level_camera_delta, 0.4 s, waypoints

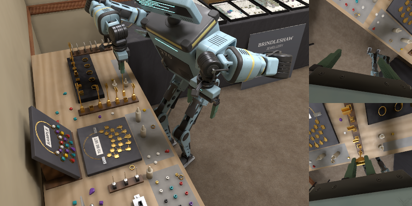R -154 808 1112, 1 100 1, -36 0 93, 24. L 200 744 774, 0 100 0, -67 0 74, 110. Base. Camera 1033, 1 68 73, 100 -2 0

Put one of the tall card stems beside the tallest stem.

R391470593499500501476 L500500501 B500500500
